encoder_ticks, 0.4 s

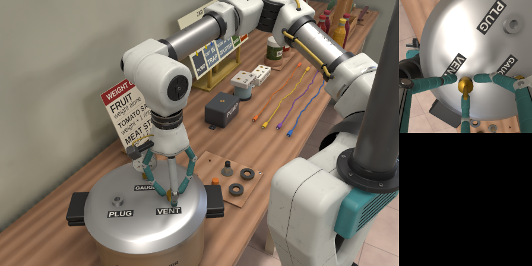R joints 113 10 -96 108 -72 81 -56, 327 110 222, 0 0 -100, 88 -47 0, 34, tips 0 -23 199, 20 12 199, -20 12 199. Torso joints 340. Camera -148 408 822, 62 -49 -61, -62 -78 0
3330,2159,950,3281,1226,2973,1410,34,0,-23,199,20,12,199,-20,12,199,340

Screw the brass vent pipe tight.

3270,2160,1008,3279,1184,3034,732,34,0,-23,199,20,11,199,-20,12,199,340
